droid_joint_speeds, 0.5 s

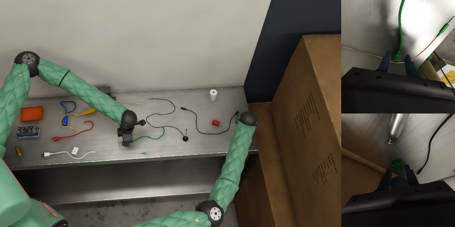R joints 67 38 -60 54 -115 63 2, 1093 -477 29, 46 7 -89, -17 99 -1, 37. L joints 98 24 -115 109 95 -73 36, 662 3 29, -10 10 -99, -71 -70 0, 37. Torso joints 731. Camera 71 -615 1624, 46 27 -85, 53 -85 2

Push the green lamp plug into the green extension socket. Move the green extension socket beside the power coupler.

[0.00, -0.02, 0.00, -0.04, 0.00, -0.02, -0.01, 0.66, -0.01, -0.01, -0.03, -0.01, -0.01, 0.03, 0.02, 0.66, -0.003]
